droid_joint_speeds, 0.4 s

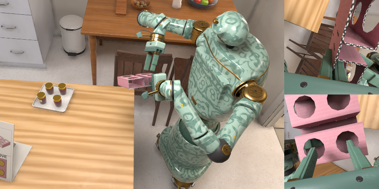R joints 95 39 -55 124 -124 92 63, 450 -44 408, 40 61 -68, 6 -76 -64, 58. L joints 87 36 -55 107 128 -85 91, 471 27 379, 6 -76 -64, -6 -64 76, 2. Torso joints 307. Base. Camera 860 709 1225, -30 -57 -76, -93 34 11

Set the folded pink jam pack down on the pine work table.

[-0.07, -0.13, -0.12, -0.03, -0.18, -0.07, 0.10, 0.47, 0.00, 0.00, 0.00, 0.00, 0.00, 0.00, 0.00, 1.00, 0.000, 0.000, 0.000, 0.000]
